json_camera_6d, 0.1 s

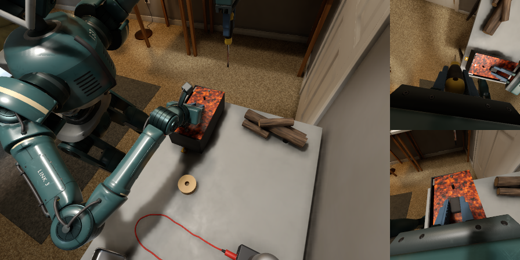R 9 -82 680, 43 -28 86, 89 26 -37, 23. L 111 -334 629, 11 55 83, -42 78 -47, 32. Base. Camera 628, -11 -56 -82
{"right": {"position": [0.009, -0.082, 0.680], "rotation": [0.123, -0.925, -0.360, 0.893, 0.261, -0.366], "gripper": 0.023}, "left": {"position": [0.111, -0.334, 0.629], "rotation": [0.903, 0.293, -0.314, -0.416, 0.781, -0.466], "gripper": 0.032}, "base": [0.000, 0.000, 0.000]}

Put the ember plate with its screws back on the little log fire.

{"right": {"position": [0.008, -0.082, 0.680], "rotation": [0.121, -0.925, -0.359, 0.893, 0.260, -0.368], "gripper": 0.001}, "left": {"position": [0.111, -0.334, 0.629], "rotation": [0.903, 0.293, -0.314, -0.416, 0.781, -0.466], "gripper": 0.000}, "base": [0.000, 0.000, 0.000]}
